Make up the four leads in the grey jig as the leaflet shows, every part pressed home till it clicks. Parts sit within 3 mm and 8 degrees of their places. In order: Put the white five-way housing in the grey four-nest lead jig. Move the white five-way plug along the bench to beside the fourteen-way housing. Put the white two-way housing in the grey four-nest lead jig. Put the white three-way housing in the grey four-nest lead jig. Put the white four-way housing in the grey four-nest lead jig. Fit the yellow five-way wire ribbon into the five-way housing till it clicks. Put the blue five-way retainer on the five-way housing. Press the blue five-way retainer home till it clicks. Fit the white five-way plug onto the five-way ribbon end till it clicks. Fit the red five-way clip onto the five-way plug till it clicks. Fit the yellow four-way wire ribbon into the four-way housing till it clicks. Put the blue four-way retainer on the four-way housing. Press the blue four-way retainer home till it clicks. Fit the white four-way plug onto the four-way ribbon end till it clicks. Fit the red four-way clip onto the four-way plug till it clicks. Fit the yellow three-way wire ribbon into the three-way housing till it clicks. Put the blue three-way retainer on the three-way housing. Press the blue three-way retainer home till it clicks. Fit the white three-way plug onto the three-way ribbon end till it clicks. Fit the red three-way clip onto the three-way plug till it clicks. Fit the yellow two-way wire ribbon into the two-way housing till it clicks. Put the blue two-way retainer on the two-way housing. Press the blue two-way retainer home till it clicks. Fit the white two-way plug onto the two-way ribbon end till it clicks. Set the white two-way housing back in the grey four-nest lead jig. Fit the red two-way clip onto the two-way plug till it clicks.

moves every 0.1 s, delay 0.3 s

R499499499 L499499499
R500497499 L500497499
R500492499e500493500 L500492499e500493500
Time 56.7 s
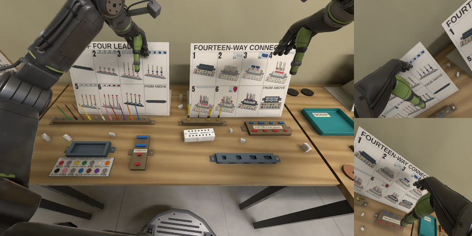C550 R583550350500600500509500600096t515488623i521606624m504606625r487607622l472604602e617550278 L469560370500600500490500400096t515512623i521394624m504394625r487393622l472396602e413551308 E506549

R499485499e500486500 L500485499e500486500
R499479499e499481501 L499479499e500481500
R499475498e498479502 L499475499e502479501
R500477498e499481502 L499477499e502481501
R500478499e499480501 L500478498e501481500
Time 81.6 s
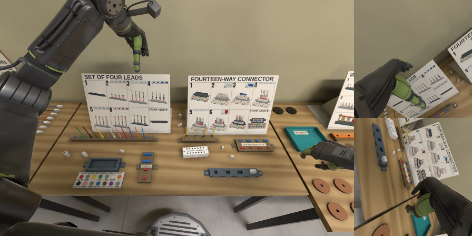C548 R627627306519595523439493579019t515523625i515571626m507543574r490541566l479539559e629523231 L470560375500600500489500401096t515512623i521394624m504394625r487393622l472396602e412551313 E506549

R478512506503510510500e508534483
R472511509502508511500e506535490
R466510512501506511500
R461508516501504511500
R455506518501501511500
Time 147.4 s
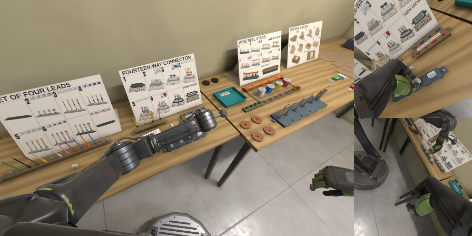C549 R627640287499600502408498539013t514527624i515567626m506543574r490540566l479539560e633551220 L515645352501600493542493410002t517465624i516441625m507455566r490458559l478460553e454605301 E506549

L499501500
L499501499
L498501499
L499502499
L499504500t499495499
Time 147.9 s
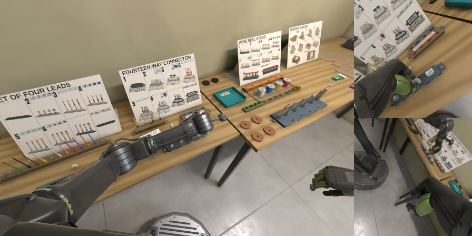C549 R627640287499600502408498539013t514527624i515567626m506543574r490540566l479539560e633551220 L515647352501600493537493408002t517465624i516441625m507455566r490458559l478460553e454606301 E506549

L500503499
L499502499
hold
hold
hold
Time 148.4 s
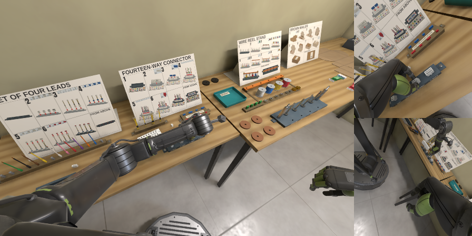C549 R627640287499600502408498539013t514527624i515567626m506543574r490540566l479539560e633551220 L515649352501600493538493408002t516465624i516441625m507455566r490458559l478460553e454606300 E506549

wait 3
Lt500498499i500503499
Lt499500500i500501500
Lt500502500i500498500
Lt500504500i500495500
Lt500505500i500495500
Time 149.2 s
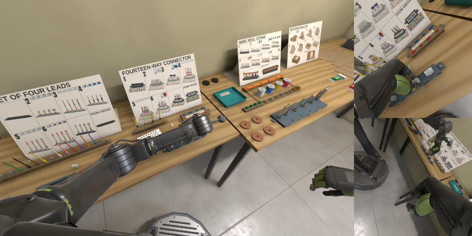C549 R627640287499600502408498539013t514527624i515567626m506543574r490540566l479539560e633551220 L515649352501600493538493408002t516465624i516441625m507455566r490458559l478460553e454606300 E506549

Li499497500
Lt500503500m500501503r500500502l500501502
Lm500501505l500501504
Lm499499504
Lm499499504r500500502l501500504
